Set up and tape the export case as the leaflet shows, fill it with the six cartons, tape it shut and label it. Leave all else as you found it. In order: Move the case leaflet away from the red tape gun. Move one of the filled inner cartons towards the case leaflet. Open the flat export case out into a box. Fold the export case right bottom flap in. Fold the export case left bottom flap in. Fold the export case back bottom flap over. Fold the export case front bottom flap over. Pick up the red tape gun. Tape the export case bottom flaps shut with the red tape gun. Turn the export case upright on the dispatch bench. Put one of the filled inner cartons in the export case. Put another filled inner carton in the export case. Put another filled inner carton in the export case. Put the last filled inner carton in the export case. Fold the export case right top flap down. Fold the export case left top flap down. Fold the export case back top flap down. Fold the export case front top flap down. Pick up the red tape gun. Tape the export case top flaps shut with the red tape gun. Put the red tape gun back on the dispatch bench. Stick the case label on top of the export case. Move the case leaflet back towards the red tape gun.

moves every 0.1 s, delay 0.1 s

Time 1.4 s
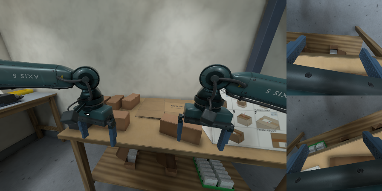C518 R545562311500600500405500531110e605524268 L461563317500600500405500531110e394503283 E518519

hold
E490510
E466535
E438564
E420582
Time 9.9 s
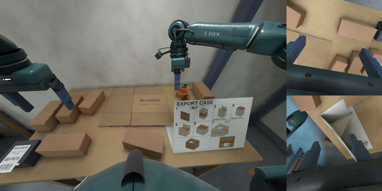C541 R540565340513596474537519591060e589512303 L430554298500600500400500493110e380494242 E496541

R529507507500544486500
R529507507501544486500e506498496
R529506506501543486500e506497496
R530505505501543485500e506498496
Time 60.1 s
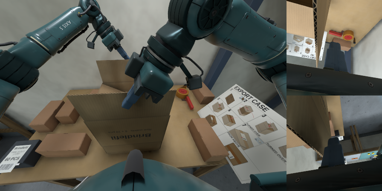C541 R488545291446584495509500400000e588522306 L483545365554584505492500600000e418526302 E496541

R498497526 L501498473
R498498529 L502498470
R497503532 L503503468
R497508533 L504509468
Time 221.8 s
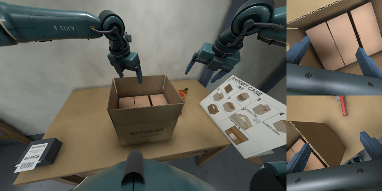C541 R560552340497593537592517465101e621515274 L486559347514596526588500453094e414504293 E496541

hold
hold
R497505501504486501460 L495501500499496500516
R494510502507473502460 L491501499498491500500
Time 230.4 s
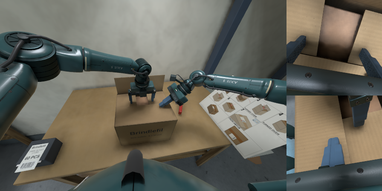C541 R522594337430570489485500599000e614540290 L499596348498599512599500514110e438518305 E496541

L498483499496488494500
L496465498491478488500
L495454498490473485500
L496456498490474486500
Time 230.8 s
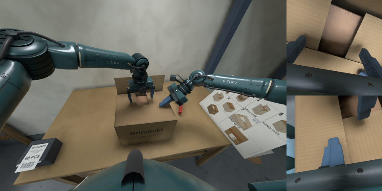C541 R522593337430570489485500599000e614540290 L498589347505600507595494530110e434516304 E496541

L496461499490476487500
L495466501490477488470
L494472505490476488500
L492476509490475487500
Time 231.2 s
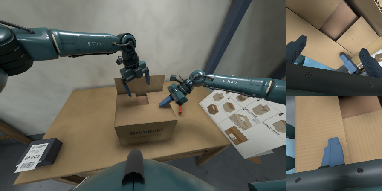C541 R522593337430570489485500599000e614540290 L496572347523597498576484563104e425513301 E496541

L488482514490474486500
L486487517490473485500
L484491520489472485500
L483495522489472485500
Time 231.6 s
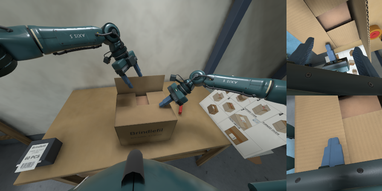C541 R522593337430570489485500599000e614540290 L491564352543590497542483589080e416514299 E496541

L483498523489473485500
L483499523490474486500
L485506520491478488500
L489514514494483491500
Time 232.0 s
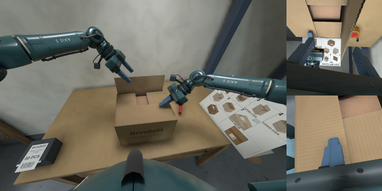C541 R522593337430570489485500599000e614540290 L484562361561579504501494600080e408519296 E496541

L495526505497491495500
L499532495
L503523481
L505509470500500500500
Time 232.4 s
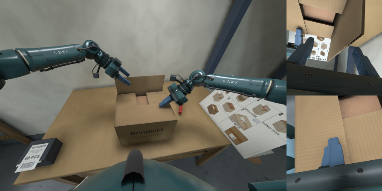C541 R522593337430570489485500599000e614540290 L481573363567574510485500599080e401525294 E496541

L505501469
L505503473e489491489
L505506475
L505509474
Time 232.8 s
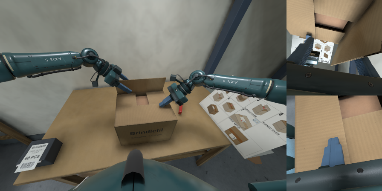C541 R522593336430570489485500599000e614540290 L483574351567574512484499599081e396522289 E496541

L505513474
L505516476498501500500
L505519479
L504522484
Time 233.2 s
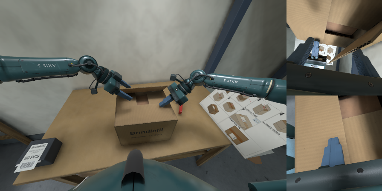C541 R522593336430570489485500599000e614540290 L484578343567574512484499599081e393521287 E496541

L504528484
L504536484
L503532491
L501522498
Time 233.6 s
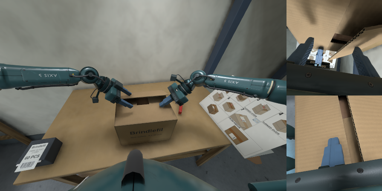C541 R522593337429570490486499599000e614540290 L485587339567573512484498599080e392524287 E496541

L500517500
L500513501
L500508502
hold
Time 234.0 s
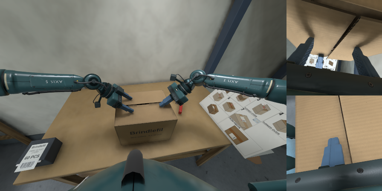C541 R522593337430570489485500599000e614540290 L485593338567574511485500599080e392527288 E496541

hold
hold
R511488502
R521472504 L500501502
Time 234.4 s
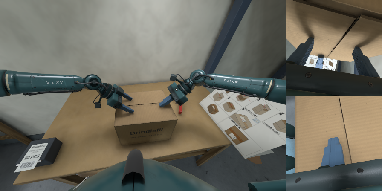C541 R522593337430570489485500599000e614540290 L485593338567574510485500599080e393527288 E496541

R528462505 L500489502
R529464504e510486487 L500475502
R532467505 L500464501
R535470505 L500456501
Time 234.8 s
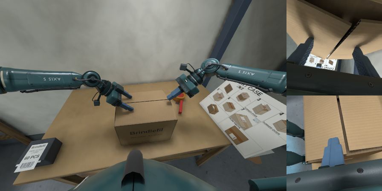C541 R533580338430571490485500599000e618535285 L485588338567574510485500599081e392525287 E496541

R536473505 L500450501
R534475505 L500447501
R522485503 L499465500
R508494501
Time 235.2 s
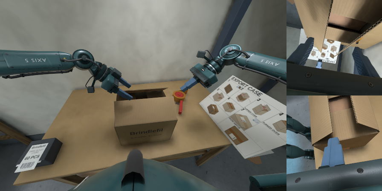C541 R547568340430571490485500599000e622533279 L485568338566574510484500599080e392516284 E496541

R500500500 L500500500
hold
hold
hold
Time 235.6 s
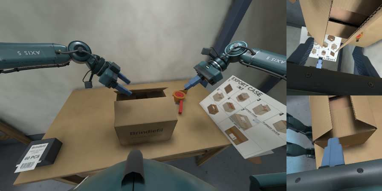C541 R550567340430571489485500599000e622533278 L485565338566574510485500599080e392515283 E496541

hold
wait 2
B502497503
B508491510
B516483519
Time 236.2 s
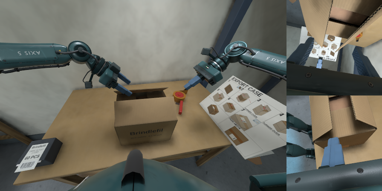C541 R550567340430571489485500599000e622533278 L485565338567574510485500599080e392515284 E496541

B521477525
B522475526
B520478523
B513486515
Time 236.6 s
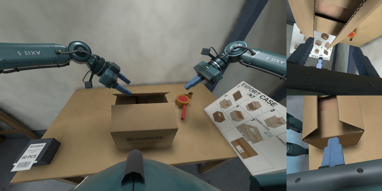C541 R550567340430571489485500599000e622533278 L485565338566574510485500599080e391515283 E496541

hold
hold
hold
hold
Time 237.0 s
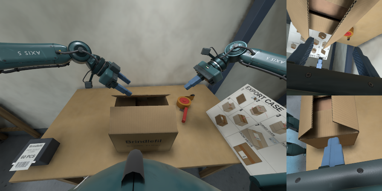C541 R550567340430571489485500599000e622533279 L485565338567574510485500599080e392515284 E496541

hold
hold
hold
R511519508505490493540
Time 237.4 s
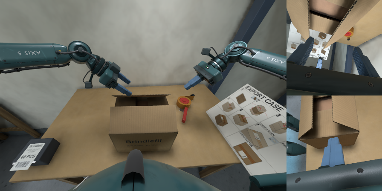C541 R550567340430571489485500599000e622533279 L485565338567574510485500599080e392515283 E496541

R522538518511480485540
R527547523513475482540
R529547524513475481540
R529546523513475481540
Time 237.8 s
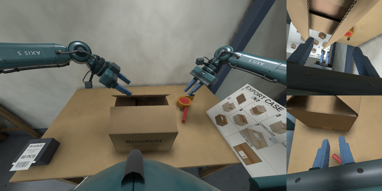C541 R558582347449585484458492590025e617534285 L485565338566574510485500599080e392515283 E496541

R529546524513475481540e482504519
R529545525514475481532e484505517
R529544526514475481500e485507515
R529544526514475482500e487508512
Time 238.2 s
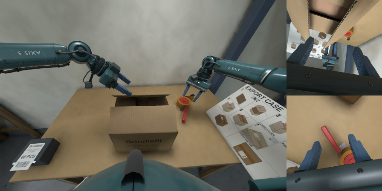C541 R570601358479597488426492567061e610536293 L485565338566574510485500599080e392515283 E496541

R527541525513476483500
R517526516509485489500
R506510507504494495500
hold
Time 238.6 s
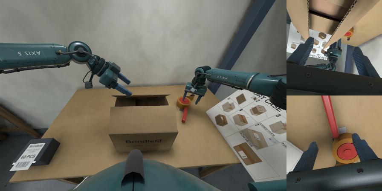C541 R579615366500600500410500544070e605540298 L485565338566574510485500599080e392515283 E496541

hold
R500521499
R500541499
R500549498
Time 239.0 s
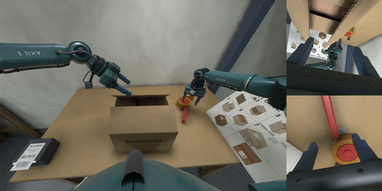C541 R579620366500600500410500544070e605541298 L485565338567574510485500599080e392515283 E496541

R500544500
R500540499
R500535500
R501530500
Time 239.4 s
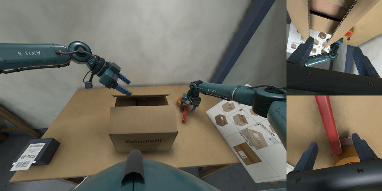C541 R579638365500600500410500544070e601551300 L485565338566574510485500599080e392515283 E496541

R500525500
R500515500
hold
hold
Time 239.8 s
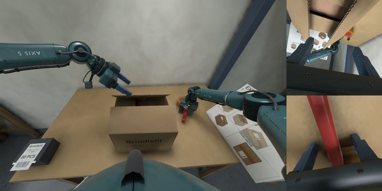C541 R579647365500600500410500544070e597557301 L485565338566574510485500599080e392515283 E496541

R500499500500499500460
R500500500500499500460
R500500500500500500460
R500500500500501500460
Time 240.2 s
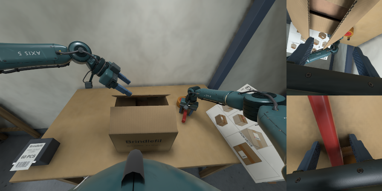C541 R579647365500600500410500544051e597557301 L485565338566574510485500599080e392515283 E496541

R500500500500500500460
R500500500500500500460
hold
hold
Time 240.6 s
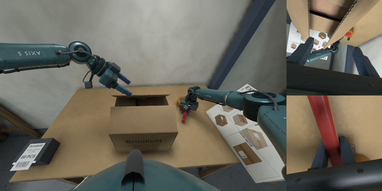C541 R579647365500600500410500544022e597557301 L485565338566574510485500599080e392515283 E496541

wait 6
R500499501
hold
hold
hold
R499485500
